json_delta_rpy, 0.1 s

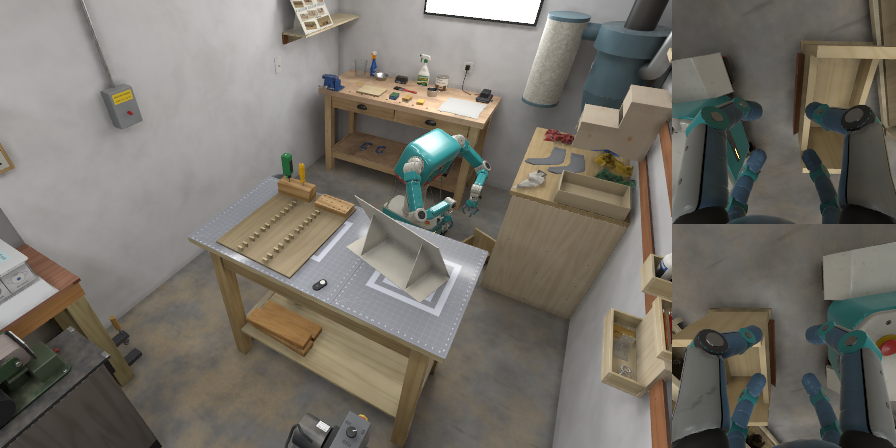R 357 -138 359, -1 0 -100, -58 81 0, 56, tips 0 -35 124, 35 0 123, 0 34 123, -35 0 123. L 401 144 357, -1 0 -100, 81 59 -1, 55, tips 0 34 123, 35 0 123, 0 -34 123, -35 0 123. Base. Camera 1283 -2198 2123, -54 55 -63, 71 70 0

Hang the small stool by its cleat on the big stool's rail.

{"right": {"position": {"x": 0.5, "y": -0.4, "z": -9.8}}, "left": {"position": {"x": 0.3, "y": -0.3, "z": -9.6}}}
